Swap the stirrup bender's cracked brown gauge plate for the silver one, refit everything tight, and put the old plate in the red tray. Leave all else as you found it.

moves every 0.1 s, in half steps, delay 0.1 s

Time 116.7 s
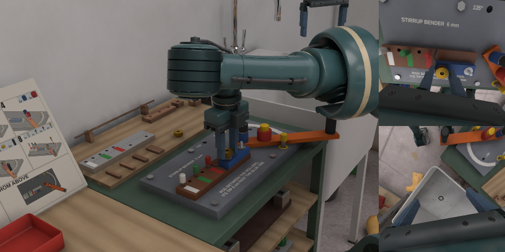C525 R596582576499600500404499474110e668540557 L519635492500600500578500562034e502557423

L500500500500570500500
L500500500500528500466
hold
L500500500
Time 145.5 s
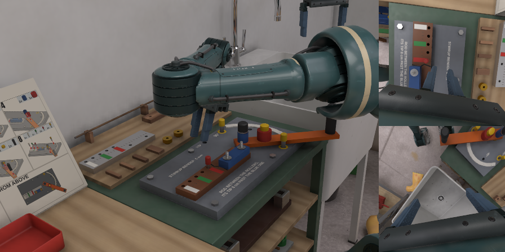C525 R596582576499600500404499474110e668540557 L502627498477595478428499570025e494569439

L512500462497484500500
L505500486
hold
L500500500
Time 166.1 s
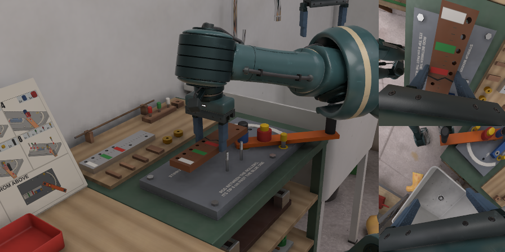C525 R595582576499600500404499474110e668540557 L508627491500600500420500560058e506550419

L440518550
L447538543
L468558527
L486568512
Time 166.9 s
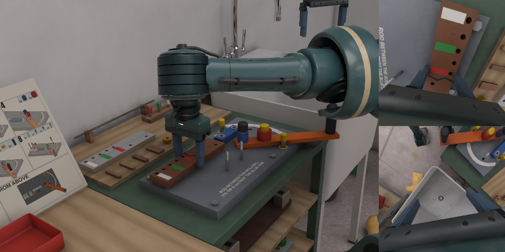C525 R595582576499600500404499474110e668540557 L495644501500600500420500560058e497561431

hold
hold
hold
L501504499500500500511
hold
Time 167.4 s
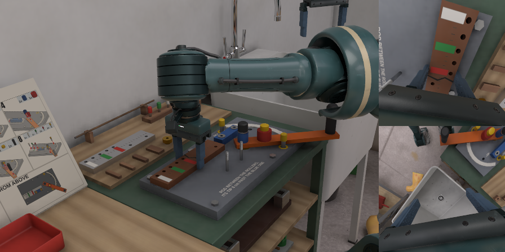C525 R595582576499600500404499474110e668540557 L495645501500600500420500560058e497562432

hold
hold
L500488500
L500466500
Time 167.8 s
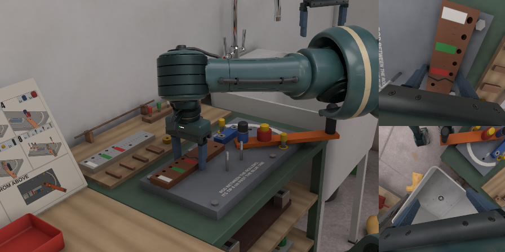C525 R596582576499600500404499474110e668540557 L495646501500600500420500560069e497562432

L494444503
L485432507
L466440517
L448462528500500500500
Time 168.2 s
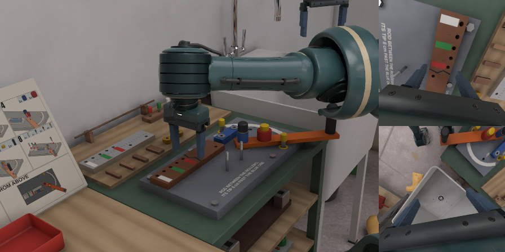C525 R596582576499600500404499474110e668540557 L494635501500600500420500560069e498559430

L431482539
L417494548
L409498551
L405500552
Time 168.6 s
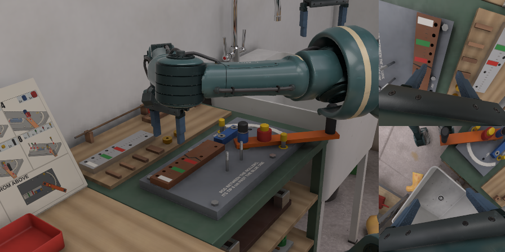C525 R596582576499600500404499474110e668540557 L480630509500600500420500560069e495566436

L405500552
L406502554
L409500551
L416500547501500504500
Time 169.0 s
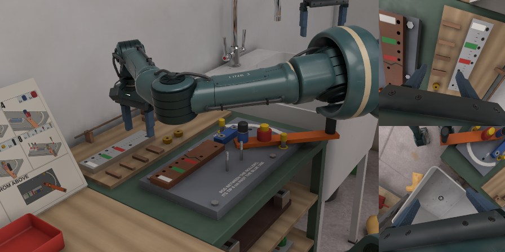C525 R595582576499600500404499474110e668540557 L460630519501600500420501560069e492580453

L434502536
L458504523500500503500
L479504513
L492502506
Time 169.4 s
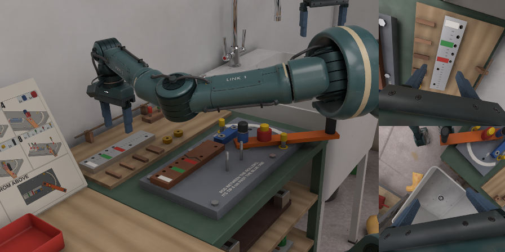C525 R596582576499600500404499474110e668540557 L446630526501600500420501560069e493585470

L496500501
hold
hold
L500520500
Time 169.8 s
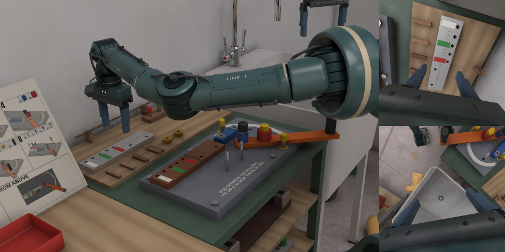C525 R596582576499600500404499474110e668540557 L445631527500600500420500560069e494585471

L500542500
L500562500
L500572500e503516497
L501564499
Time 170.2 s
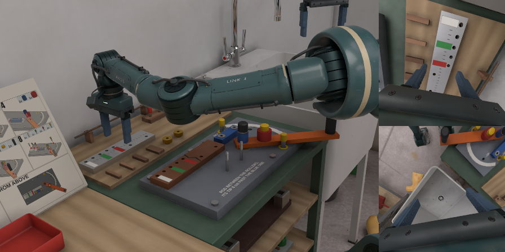C525 R596582576499600500404499474110e668540557 L445640527500600500420500561069e494588471

L500546497
L500524500
hold
hold
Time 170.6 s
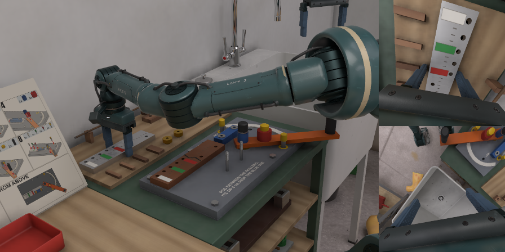C525 R596582576499600500404499474110e668540557 L445649527500600500420500560069e494590471

L500498500500500500460
L500498500500500500460
L500500500500500500460
L500500500500500500490
